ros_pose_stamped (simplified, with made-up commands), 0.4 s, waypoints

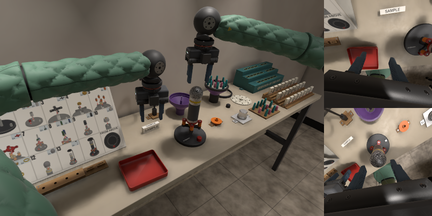R 709 -88 289, 0 0 -100, -12 -99 0, 63. L 671 111 172, 0 0 -100, -8 -100 0, 59. Camera 104 273 587, 80 -28 -54, -31 -95 4
right_pose: {position: {x: 0.7089, y: -0.0880, z: 0.2894}, orientation: {x: -0.998, y: 0.061, z: -0.001, w: 0.001}}
right_gripper: {position: 0.0627}
left_pose: {position: {x: 0.6706, y: 0.1110, z: 0.1721}, orientation: {x: -0.999, y: 0.040, z: 0.000, w: 0.000}}
left_gripper: {position: 0.0586}

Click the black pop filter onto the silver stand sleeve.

right_pose: {position: {x: 0.7417, y: -0.0687, z: 0.3350}, orientation: {x: -0.917, y: 0.398, z: 0.000, w: 0.001}}
right_gripper: {position: 0.0297}
left_pose: {position: {x: 0.6711, y: 0.1114, z: 0.1717}, orientation: {x: -0.999, y: 0.041, z: 0.000, w: 0.000}}
